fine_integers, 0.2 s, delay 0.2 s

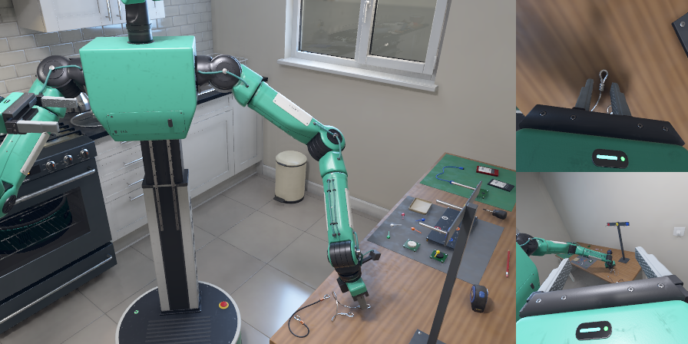R 499 -108 1474, 4 100 -7, 100 -4 -9, 110. L 478 640 829, -1 38 -93, 100 3 0, 30. Camera 1357 222 1769, -88 9 -47, 11 99 0
49850,-10774,147384,-13290,-11774,-11384,11000,47755,63976,82871,-19717,-20389,-3867,2959

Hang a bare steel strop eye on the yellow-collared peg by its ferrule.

49870,-10787,147374,-13277,-11773,-11396,11000,47815,63982,81876,-19632,-20444,-3854,2959
